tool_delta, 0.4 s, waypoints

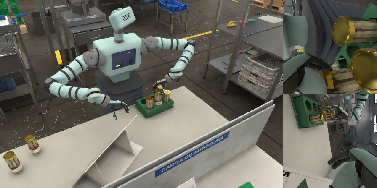R -117 855 914, 41 82 -39, 78 -10 62, 65, tips 13 0 105, 18 78 106, 4 78 105. L 119 930 1224, -28 78 -57, 84 -8 -53, 47, tips 13 -10 104, 18 -71 105, 4 -69 105. Base. Camera 1088, 0 61 79, 100 0 0

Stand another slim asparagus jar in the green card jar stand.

R500500500500500500500t500499500m501500500 L514505526508508495485t501472493i499518497m500511498 B500500500
